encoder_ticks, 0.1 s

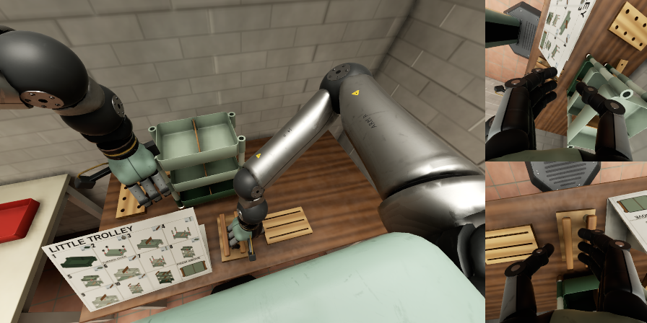R joints 92 19 -128 128 -54 -22 106, 308 -82 156, 1 7 -100, 9 99 7, 38, tips 0 -29 145, 23 27 147, 0 27 147, -23 27 147. L joints 128 32 -113 127 -69 24 24, 413 126 419, 0 0 -100, 94 34 0, 30, tips 0 25 145, 23 -23 146, 0 -23 146, -23 -23 147. Torso joints 806. Base. Camera 127 -21 825, 59 -17 -79, -28 -96 0
3091,2265,592,3509,1435,1794,3260,38,0,-29,145,23,27,147,0,27,147,-23,27,147,3506,2411,762,3496,1263,2322,2316,30,0,25,145,23,-23,146,0,-23,146,-23,-23,147,806,0,0,2048

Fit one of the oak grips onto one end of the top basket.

3016,2282,599,3459,1437,1753,3200,38,0,-29,145,23,27,147,0,27,147,-23,27,147,3496,2409,757,3497,1267,2309,2318,30,0,25,145,23,-23,146,0,-23,146,-23,-23,147,813,0,0,2048
